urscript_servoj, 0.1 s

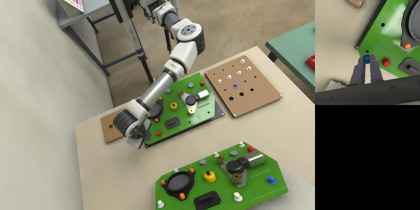R joints -8 102 95 73 77 88 72, 781 -298 81, 0 -1 -100, -69 73 -1, 12. Torso joints 628. Base. Camera 964 -179 705, -44 -2 -90, 37 91 -20
servoj([-0.1380, 1.7718, 1.6636, 1.2757, 1.3476, 1.5355, 1.2611])
rq_move(228)
set_torso([0.628])
set_base([0.000, 0.000, 0.0000])

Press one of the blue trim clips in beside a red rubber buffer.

servoj([-0.1377, 1.7604, 1.6716, 1.2829, 1.3564, 1.5234, 1.2551])
rq_move(255)
